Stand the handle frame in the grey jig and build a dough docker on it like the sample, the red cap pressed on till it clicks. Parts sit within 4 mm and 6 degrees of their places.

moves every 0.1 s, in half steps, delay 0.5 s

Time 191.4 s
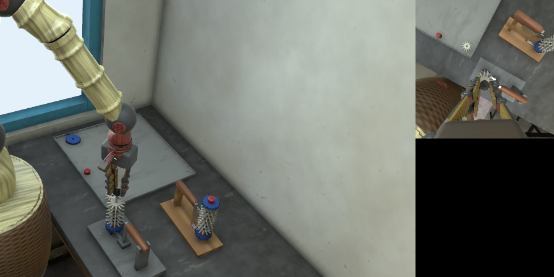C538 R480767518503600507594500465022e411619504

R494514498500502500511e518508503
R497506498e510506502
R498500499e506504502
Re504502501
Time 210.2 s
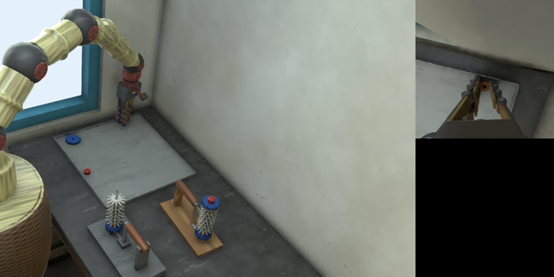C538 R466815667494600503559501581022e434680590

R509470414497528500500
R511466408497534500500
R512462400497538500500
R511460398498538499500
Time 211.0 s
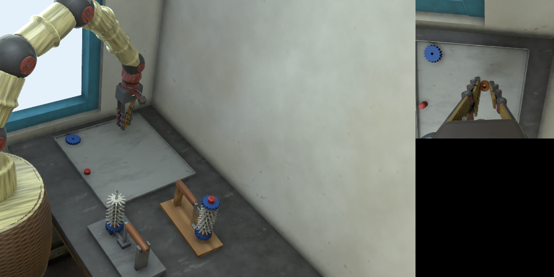C538 R470799639496600505573500569022e433655571

R512462400497538500500
R513462399497538500500
R511464398497538500500
R511464398498538499500
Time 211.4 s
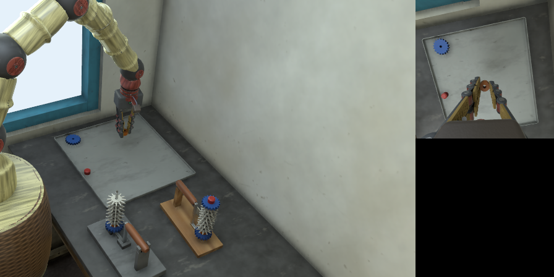C538 R472792620497600506587499549022e432643557

R513464399498538499500
R513462399497540500500
R513462399497540500500
R513464402497538500500
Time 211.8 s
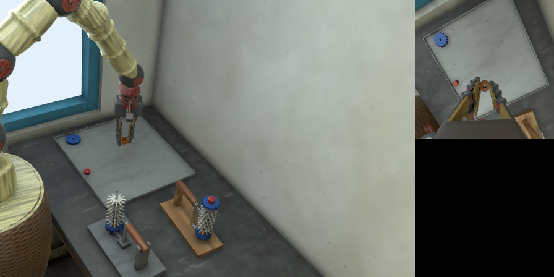C538 R475784597499600507598500520022e429634543

R513466409497534500500
R513468416497530500500
R512468410498518499500
R512464400
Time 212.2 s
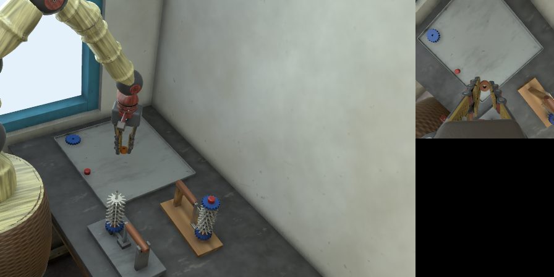C538 R477777576500600507600500492022e424627529

R513462394
R512462396497500500500
R513468412
R510474434497500500500
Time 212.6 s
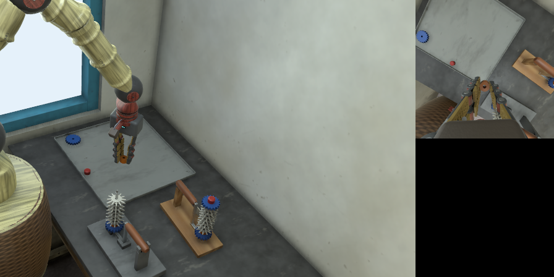C538 R479771559502600507595501470022e419622518

R507486463
R502492487
hold
hold
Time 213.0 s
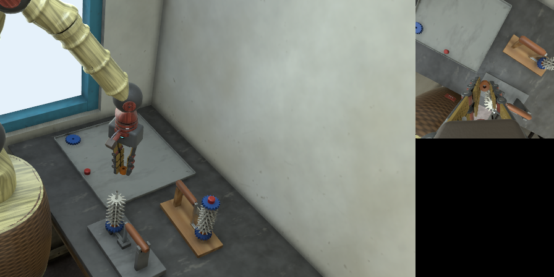C538 R482764539503600507594500465022e411619508

hold
hold
hold
hold
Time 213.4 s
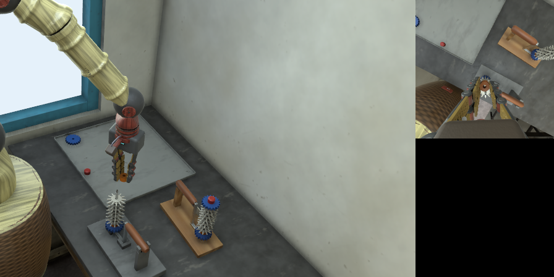C538 R483761527502600506593500464022e409618506

hold
R491498479
R484498460
R480502452
R482506460
R489514478
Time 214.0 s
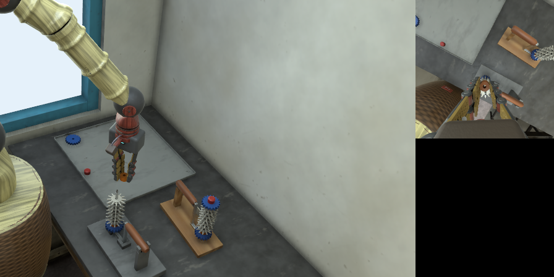C538 R483760527502600506594500465022e409618506

R499520492
R501520498
R498512499
R497506498
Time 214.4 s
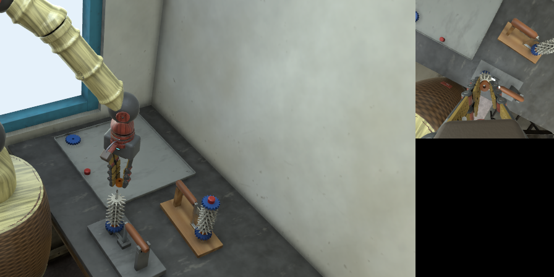C538 R481761521502600506593500465022e407617504

R496504499
R497504500
R498504499
hold
